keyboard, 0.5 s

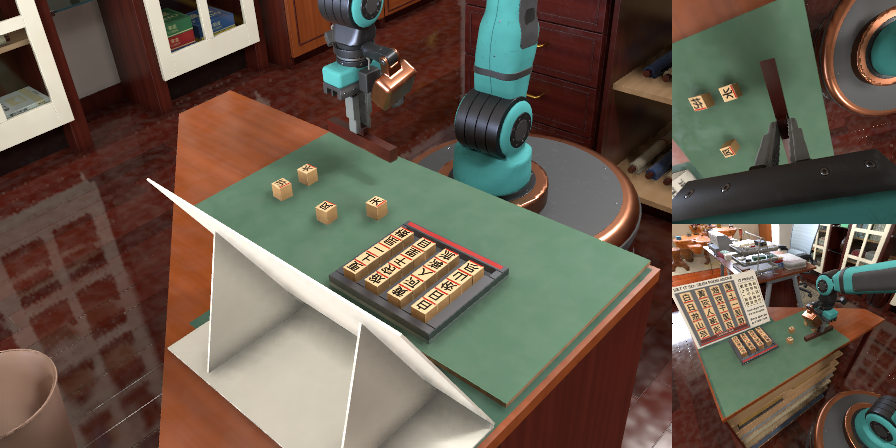R -15 608 1155, -1 100 1, 77 0 64, 13. Camera 1430, -6 58 81, 100 9 0

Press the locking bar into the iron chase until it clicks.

> d48 f1 s113 q2 x13
